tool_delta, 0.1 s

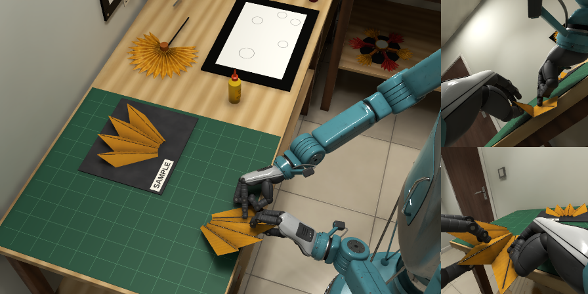R 50 1186 687, -30 57 -77, -95 -21 21, 0, tips 21 44 80, 17 47 124, 6 43 74. L 80 1153 636, -79 53 30, 51 85 -16, 14, tips 14 -32 124, 24 -62 125, 7 -61 125. Base. Camera 1196, -1 80 60, 100 1 0

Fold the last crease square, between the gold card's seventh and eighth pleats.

R498499501500500500500t500500500i499502501m500500500 L500500500499500500501t500500500i500500501m499499501 B500500500
